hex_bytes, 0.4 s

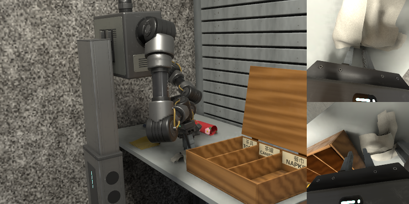R 143 545 1554, 23 97 -7, -30 14 94, 30. L 145 617 1709, 2 100 -3, -93 1 -36, 26. Base. Camera 639, -1 21 98, 100 6 0

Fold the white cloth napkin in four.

800800800800800800B9C8147F78337D87F87FCC43800800800
